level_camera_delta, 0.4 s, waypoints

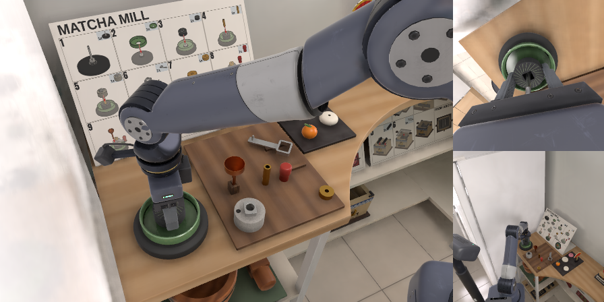R -96 540 388, 0 100 0, -28 0 96, 57. Camera 596, 1 71 70, 100 -1 0

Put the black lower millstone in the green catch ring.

R500509500500500500488
